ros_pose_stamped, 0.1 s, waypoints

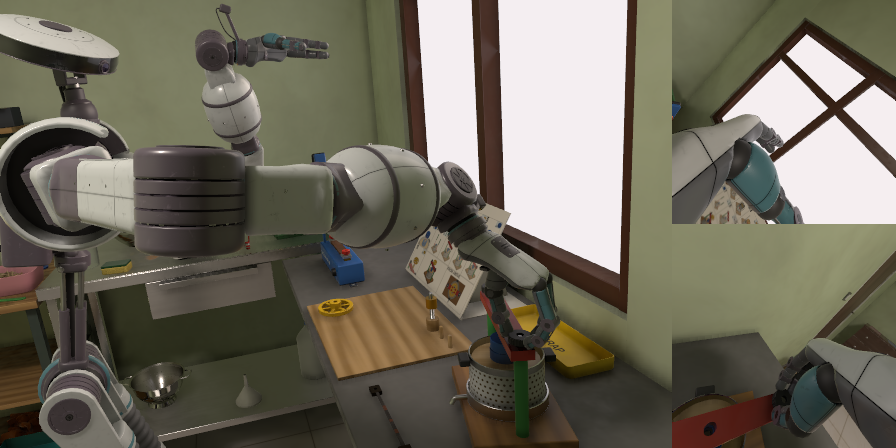R 642 -619 214, 1 1 -100, 36 -93 0, 24, tips 23 35 153, 34 79 155, 9 81 154. L 612 95 720, 71 -68 -17, -69 -72 3, 119, tips 21 14 152, 30 -130 154, 6 -130 154. Base. Camera 109 -1245 631, 35 90 -26, 92 -38 -11
right_pose: {position: {x: 0.6425, y: -0.6189, z: 0.2139}, orientation: {x: -0.983, y: -0.184, z: -0.008, w: 0.003}}
right_gripper: {position: 0.0244}
right_thumb: {thumb_x: 0.0228, thumb_y: 0.0351, thumb_z: 0.1528}
right_index: {index_x: 0.0335, index_y: 0.0788, index_z: 0.1546}
right_middle: {middle_x: 0.0088, middle_y: 0.0812, middle_z: 0.1540}
left_pose: {position: {x: 0.6120, y: 0.0951, z: 0.7200}, orientation: {x: 0.714, y: -0.277, z: 0.593, w: 0.249}}
left_gripper: {position: 0.1190}
left_thumb: {thumb_x: 0.0214, thumb_y: 0.0135, thumb_z: 0.1519}
left_index: {index_x: 0.0299, index_y: -0.1296, index_z: 0.1536}
left_middle: {middle_x: 0.0058, middle_y: -0.1301, middle_z: 0.1545}
base: {forward: 0.0000, left: 0.0000, turn_left: 0.000}

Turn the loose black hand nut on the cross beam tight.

right_pose: {position: {x: 0.6414, y: -0.6190, z: 0.2149}, orientation: {x: -0.999, y: 0.045, z: -0.004, w: 0.002}}
right_gripper: {position: 0.0098}
right_thumb: {thumb_x: 0.0240, thumb_y: 0.0644, thumb_z: 0.1426}
right_index: {index_x: 0.0310, index_y: 0.0630, index_z: 0.1493}
right_middle: {middle_x: 0.0076, middle_y: 0.0669, middle_z: 0.1480}
left_pose: {position: {x: 0.6102, y: 0.0947, z: 0.7205}, orientation: {x: 0.713, y: -0.277, z: 0.593, w: 0.249}}
left_thumb: {thumb_x: 0.0213, thumb_y: 0.0135, thumb_z: 0.1519}
left_index: {index_x: 0.0299, index_y: -0.1295, index_z: 0.1536}
left_middle: {middle_x: 0.0058, middle_y: -0.1300, middle_z: 0.1545}
base: {forward: -0.0008, left: 0.0002, turn_left: 0.000}
